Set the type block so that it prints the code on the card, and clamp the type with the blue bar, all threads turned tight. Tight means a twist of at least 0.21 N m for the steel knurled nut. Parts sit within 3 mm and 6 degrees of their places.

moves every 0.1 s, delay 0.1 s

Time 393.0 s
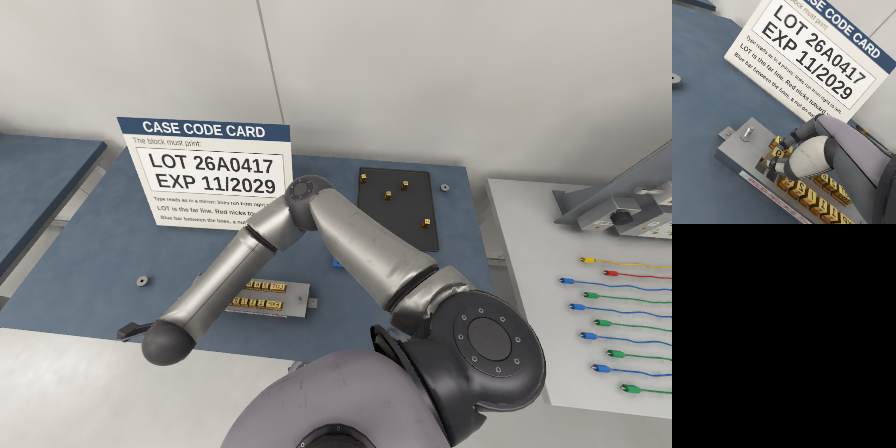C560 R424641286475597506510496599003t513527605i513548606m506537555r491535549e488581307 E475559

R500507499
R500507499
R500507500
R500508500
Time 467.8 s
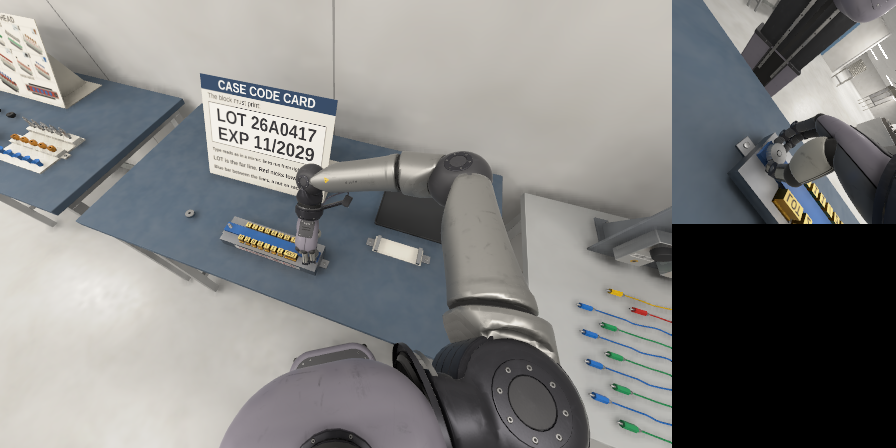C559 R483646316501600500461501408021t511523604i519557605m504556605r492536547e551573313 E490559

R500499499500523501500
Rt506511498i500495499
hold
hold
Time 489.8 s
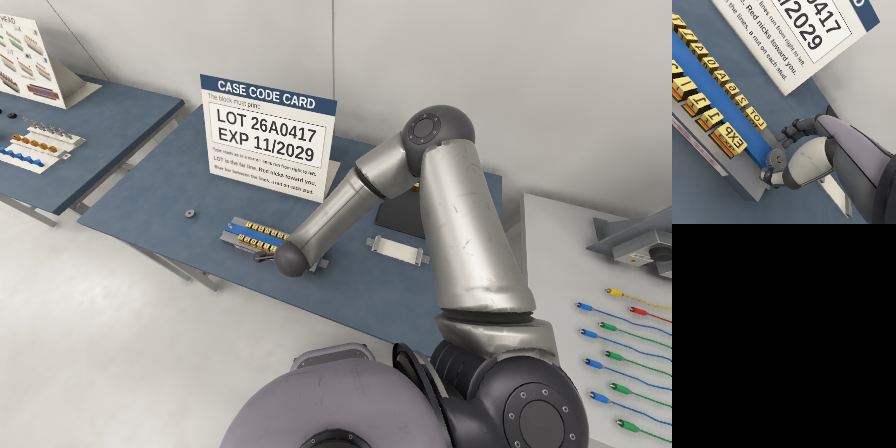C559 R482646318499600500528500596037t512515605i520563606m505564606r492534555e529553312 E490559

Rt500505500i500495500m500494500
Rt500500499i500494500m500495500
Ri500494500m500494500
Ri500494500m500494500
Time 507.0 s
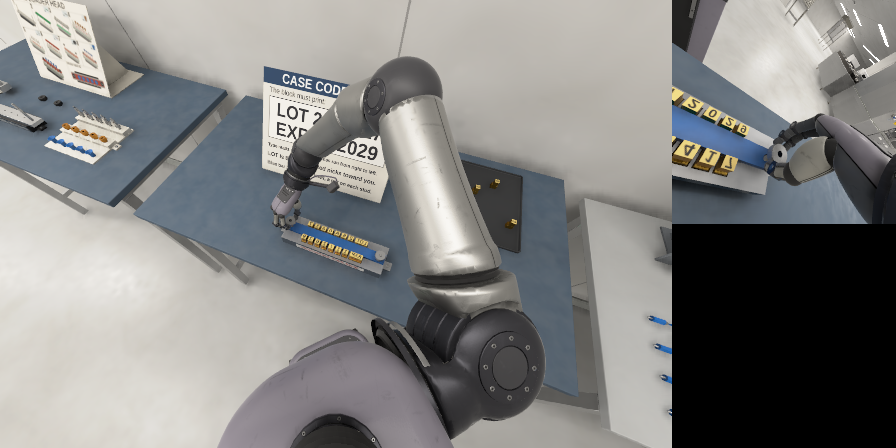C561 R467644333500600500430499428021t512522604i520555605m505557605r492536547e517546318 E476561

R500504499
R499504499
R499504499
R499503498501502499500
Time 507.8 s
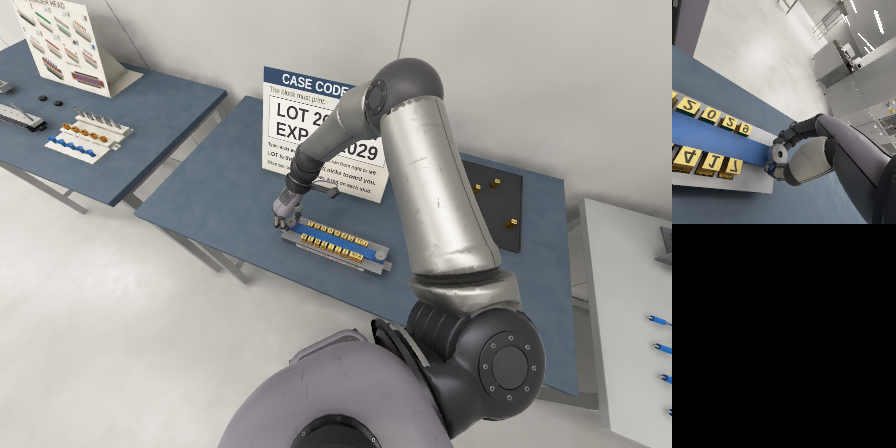C561 R467645333500600500419500441021t512522604i520555605m505557605r492536547e519544318 E476561

R499500499500555500500
R499500499500562500500
R499500499500564500500
R499501499500565499500
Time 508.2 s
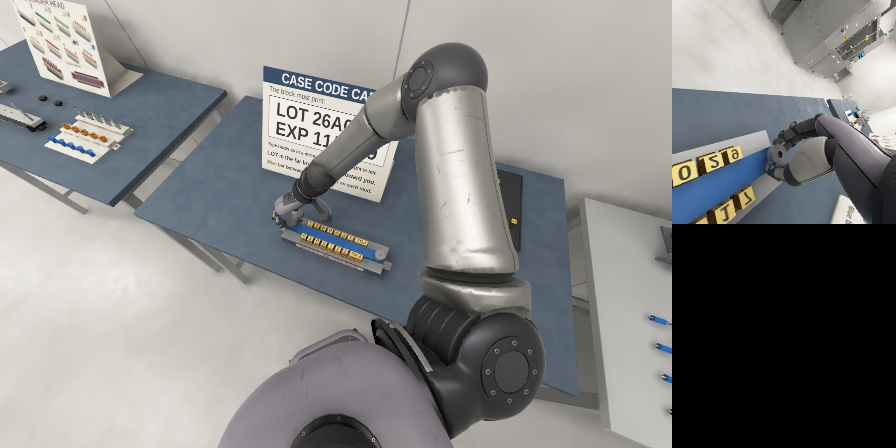C561 R466645333500600500402500518021t511522604i520554605m505556605r492536547e533543319 E476561

R501500499500565499500t504513497i499496499r499501499
R501500500500565500500
R501500500501565500500
R500500500501566500500i499493498m500493498e474525508
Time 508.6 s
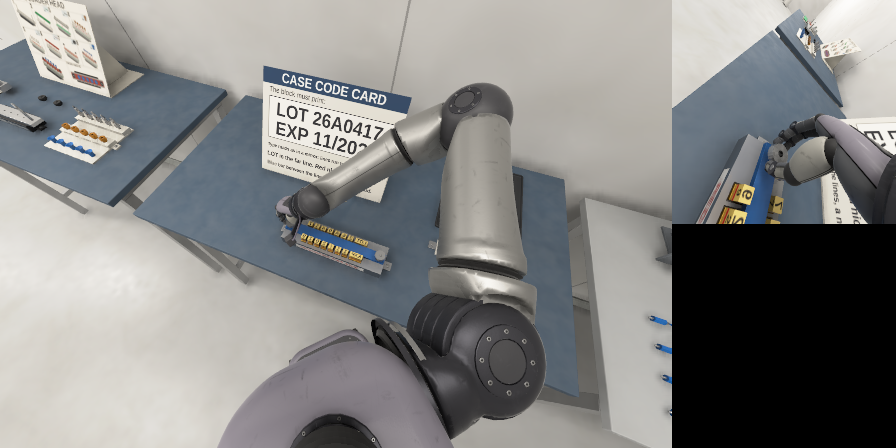C561 R467645333501600499436501577021t513523604i520556605m505557605r491536546e543557321 E476561

R500500500501566500500
R500500500501565500500
R500500499501565500500e456520502
R500500499501565499500
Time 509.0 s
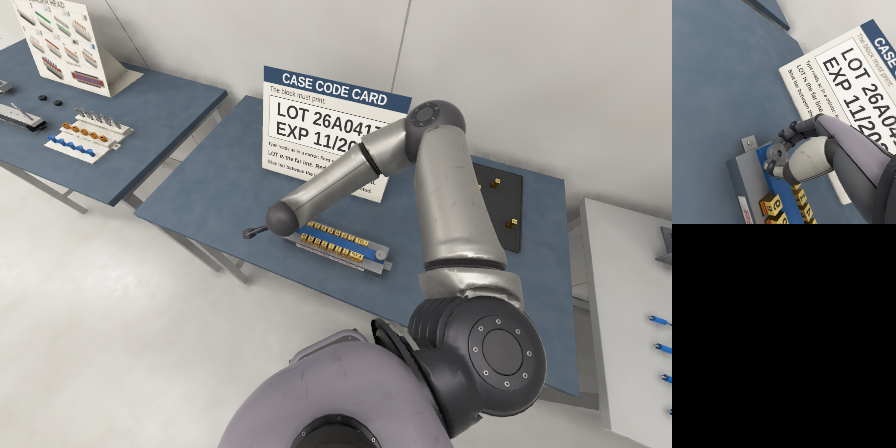C561 R467645333499600499511501599021t514523604i520556605m505556605r491536546e529564323 E476561

R500500499501565499500t500512497m500495498
R500500499500565499500
R501500498500565499500e466511494
R501500498500565499500e467502493
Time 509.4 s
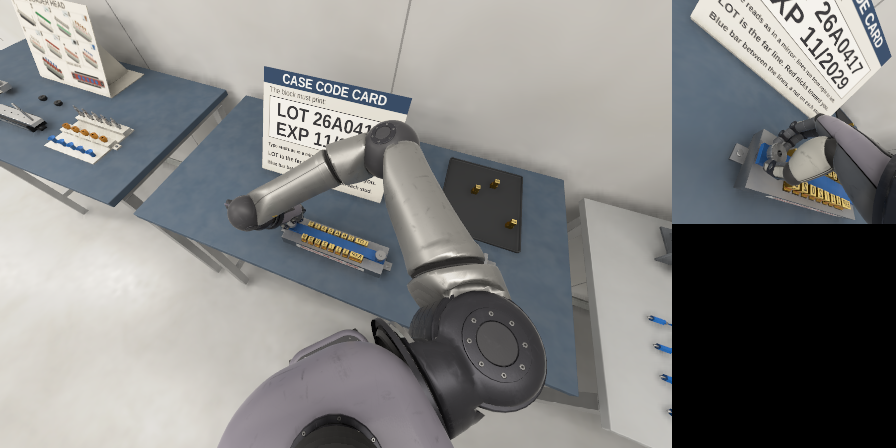C561 R467645333500600499580501560021t514522605i520555605m505556605r491536546e517571322 E476561

R501500498501565499500e472498492
R500500498501565500500
R500500498501565500500
R501500498500564500500
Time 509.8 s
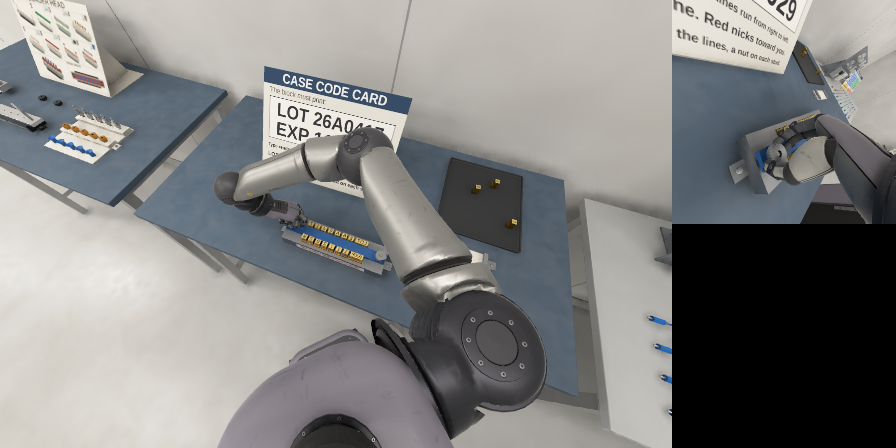C561 R467646333500600500599500484021t514522605i520555605m505556605r491536546e509572320 E476561

R501500498500564500500
R500500498500565500500
R500500498500565500500
R500500499500565501500
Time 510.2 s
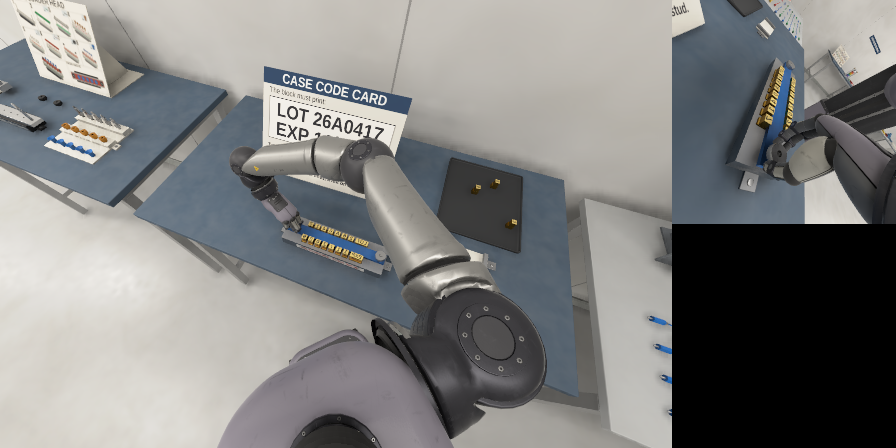C561 R467646333500600500558500418021t513522605i520555605m505556605r491536546e513577320 E476561

R500500498500565501500
R500500498500565501500
R500500498500565500500
R500500499500565500500
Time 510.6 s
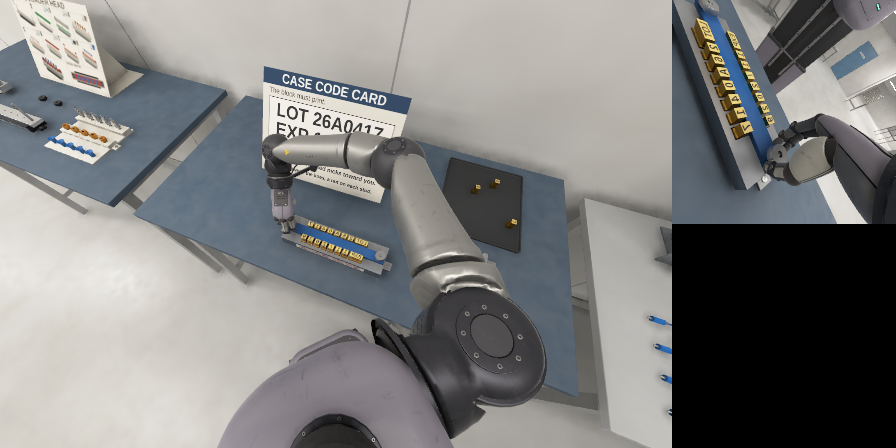C561 R467646333500600501482501402021t512522605i520555605m505556605r491536546e529577323 E476561

R500500499500562500500
R500499499500543501500
R499499499500522501500
R499500499500507501500
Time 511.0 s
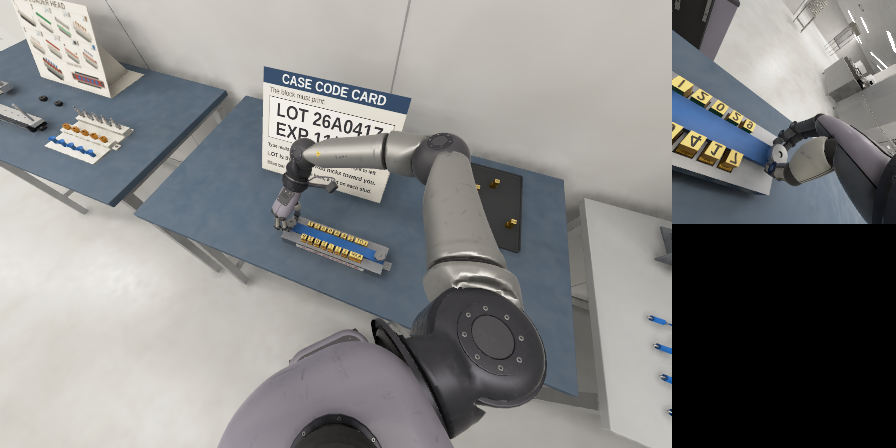C561 R467646333501600500432500427021t511522604i520555605m505556605r491536546e542576323 E476561

Rt502511497i499496499m500496499
Rt502511497
hold
Ri499495499
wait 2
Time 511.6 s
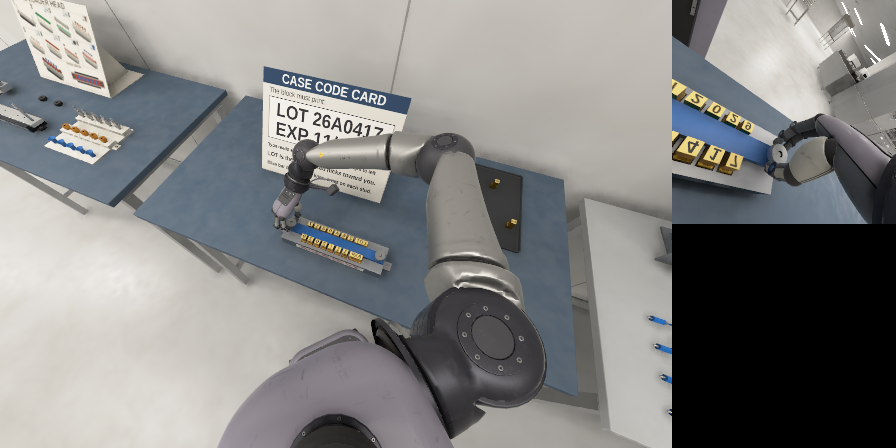C561 R467646333500600500431500428021t512522604i520555606m505557605r491536546e543576322 E476561

Rt503513497i499494499m500495499
Rt502510498i499495499m500496499
R500499499500497500500t501504499i500498499m500498499
R500498499500493500500t500499500i500501500m500501500
R500498499500485500500t500498500i500502500m500502500
R500498499500475500500t500497500i500503500m500503500
R500499499501459500500t500496500i500504500m500504500
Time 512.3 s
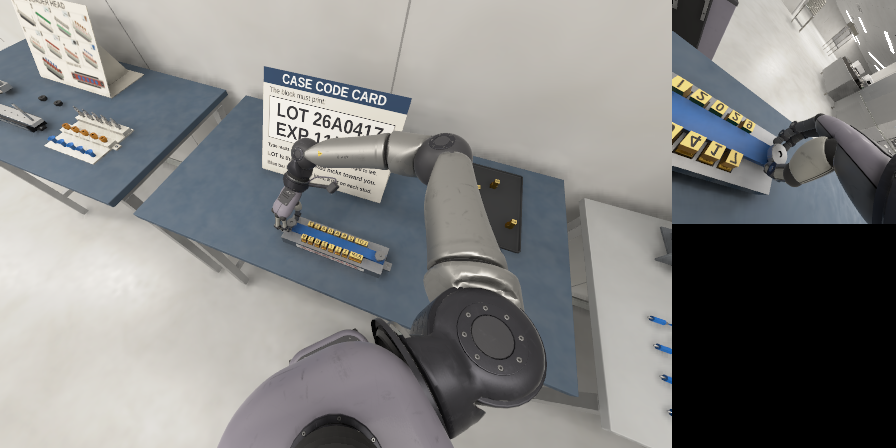C561 R467645333500600500443500418026t512520604i520557606m505559605r491536546e540576323 E476561

R499499499501445500500
R498499499500437500500i500504500r500498503
R498499499500434499500r501497505
R499499499500433499500t501499500r501498506
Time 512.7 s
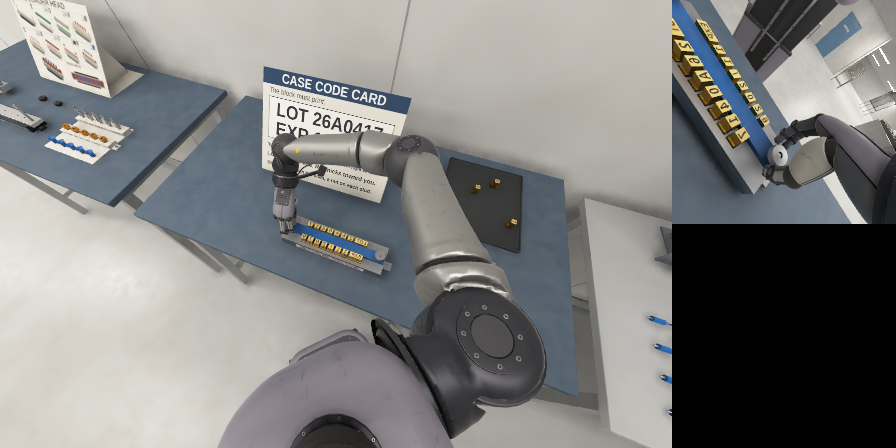C561 R467646333499600500511500401032t512517604i520562606m505562605r491535549e522577322 E476561

R500498499501433499500r500499505
R500498499500433500500r500500504
R500498499500433500500
R499499499501433499500r500500502
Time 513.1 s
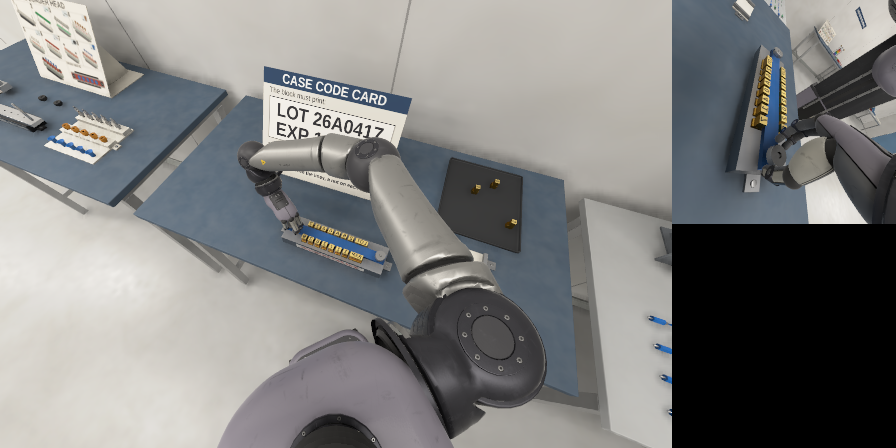C561 R468645333499600500574500433033t513516604i520562605m505562605r491534554e510575320 E476561

R499499499501434499500
R499499499501434500500
R500499499500434500500
R501499499500433500500
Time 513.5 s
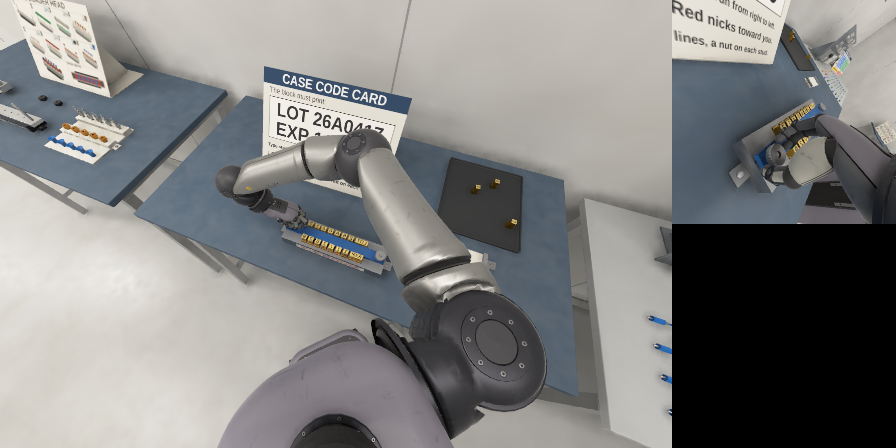C561 R467645333499600500598501519033t513516604i520562605m505562605r491534556e510568320 E476561

R501499498500433499500e519478504
R500499498500434499500
R500499498500434500500
R500499499500434500500
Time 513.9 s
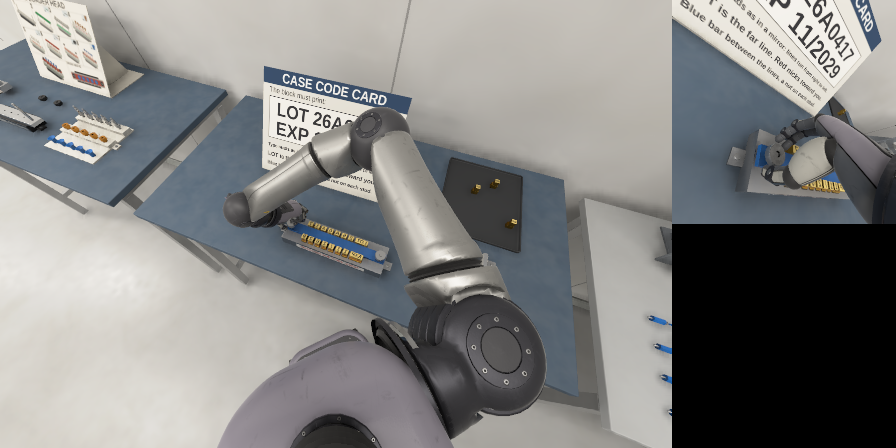C561 R467645333500600500553500585033t513516604i520562605m505562605r491534556e517560321 E476561

R500499499500434500500
R500499499500434500500e544485501
R499499498500434500500
R500500498500433500500
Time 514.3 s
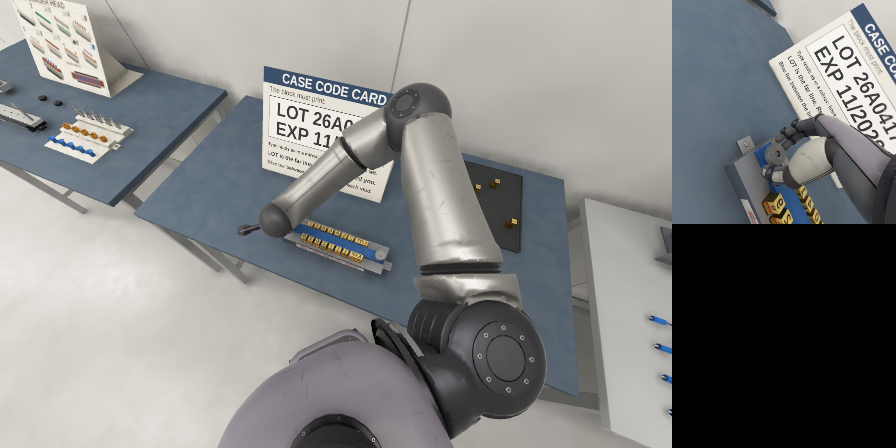C561 R467645333500600500474500597033t513516604i520562605m505562605r491534556e531554322 E476561

R500500499500433500500
R500499499500433500500
R499499500500434501500
R499498501500434501500
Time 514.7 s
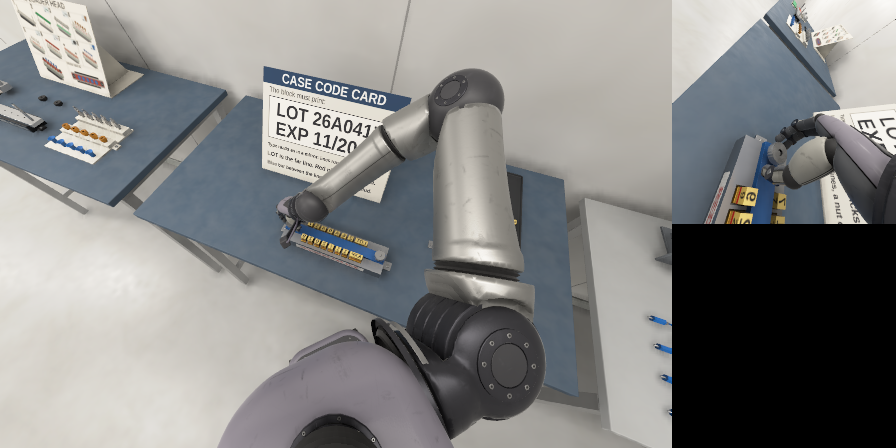C561 R467645333501600500416501555033t513516604i520562605m505562605r491534556e539547319 E476561

R499499501500434500500
R500498501500434500500
R500499500499435499500e465506501
R501499500499444499500
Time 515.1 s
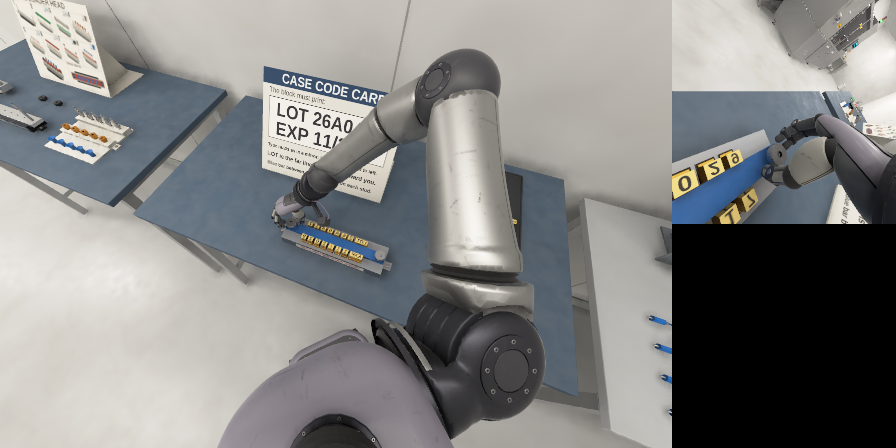C561 R467645333500600501403500477033t513516604i520562605m505562605r491534556e529545319 E476561

R500499499499455499500t500503500i500496500m500497500
R500499498499470500500t500505500i500494500m500495500
R499499498500483500500m500495500
R499499498500495500500t500504500i499494500m500495500
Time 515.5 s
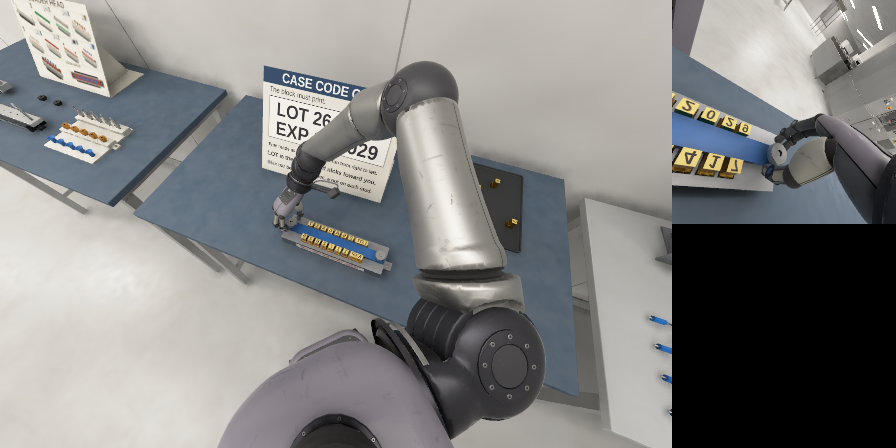C561 R467645333500600500429500430025t513520604i520557606m505558605r491534556e522548319 E476561

R500499499500503500500t500504500m501500500
R500499499500515500500t500501500i500499500m500499500
R500500499500526500500t500505499i500498499m500497499r500500499
R499500499500541500500t501509497i499495498m500494497r500500497
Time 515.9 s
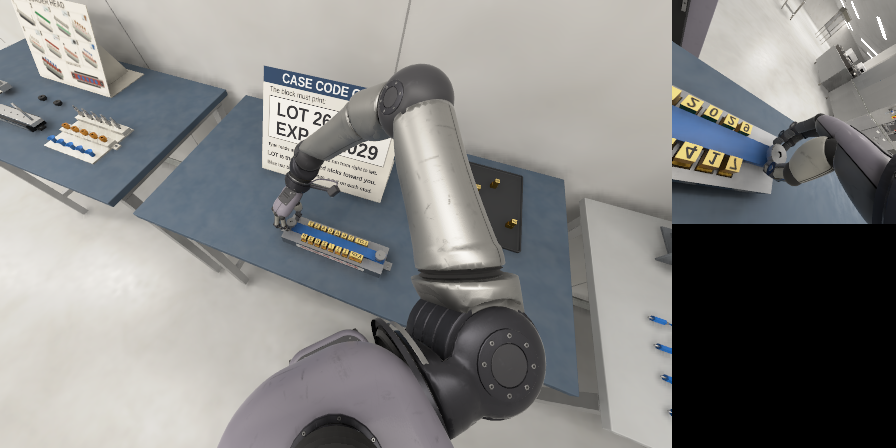C561 R467645333500600500423500437024t512521605i520556606m505558606r491534556e524547319 E476561

R499499499500553500500t501508498m500495498
R499499499500561500500t502508498i499495499m500495498
R500499500500564500500t502510498i499495499m500495499r500500498
R500499500500565500500t502511498i499494499m500494499r500500498e532512503
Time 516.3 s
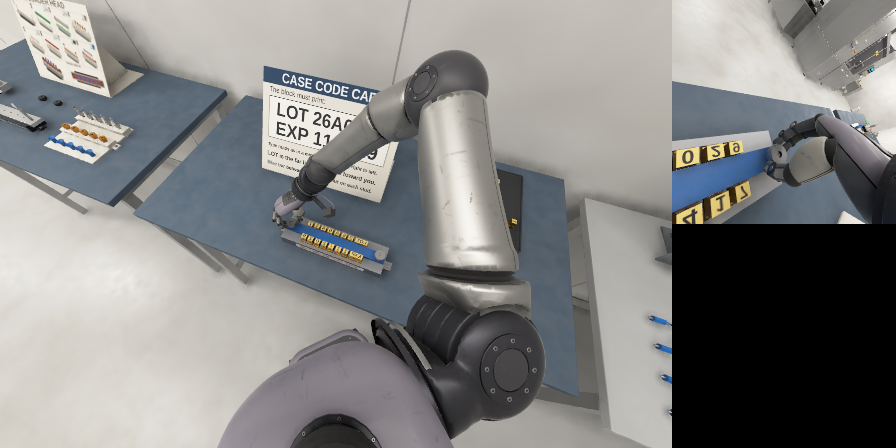C561 R467645333500600500400500506022t512522604i520555605m505556605r491534552e534544319 E476561

R501499500500565499500t502513497r500500498
R501499499500565499500r500500498
R501500500501565499500r500500498
R501500500501565499500
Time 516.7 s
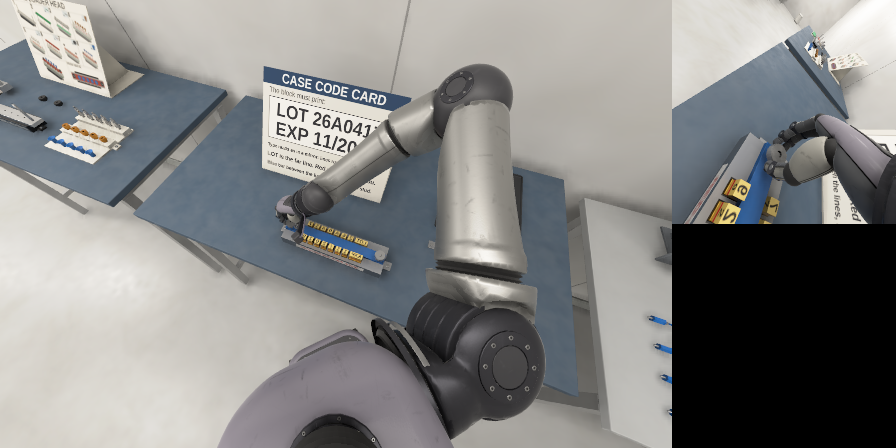C561 R467645333500600499428501569021t513523604i520555606m505557606r491534550e539551321 E476561

R501500500501565500500t501511497i499493498m499493497r500501498e463518505
R501500499501565500500
R501499499501565499500
R501499499501565499500e460520499
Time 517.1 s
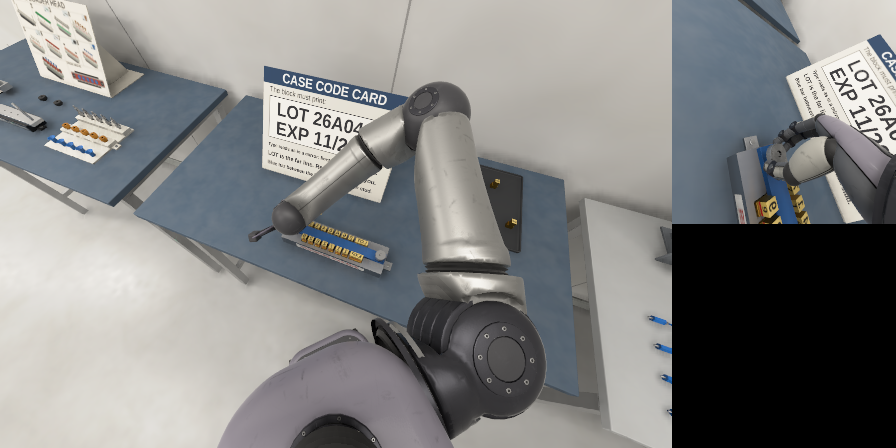C561 R467645333499600499509501600021t514522604i521555606m505556605r491535548e526557322 E476561

R501499499500565499500t500512497m500495498r500501499
R501499499500565499500
R501499499500565499500
R501499498500565499500
